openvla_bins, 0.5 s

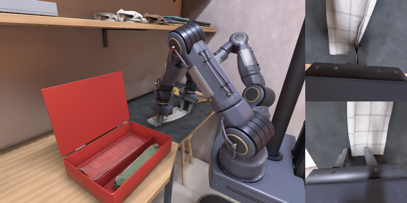R 203 52 1069, -12 89 44, -75 -37 54, 42. L 36 116 927, -11 89 45, 74 38 -56, 5. Base. Camera 471, 2 -93 -38

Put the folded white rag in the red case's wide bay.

127 134 131 130 127 130 71 128 128 128 128 128 128 16 128 128 128
